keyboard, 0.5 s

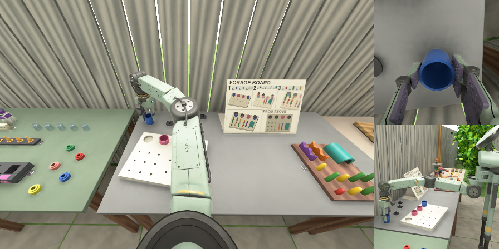R -237 511 624, 0 100 0, -98 0 18, 48. Base. Head 0 42. Camera 554, 0 67 74, 100 0 0

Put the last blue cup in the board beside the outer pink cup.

> d1 r21 s6 x9
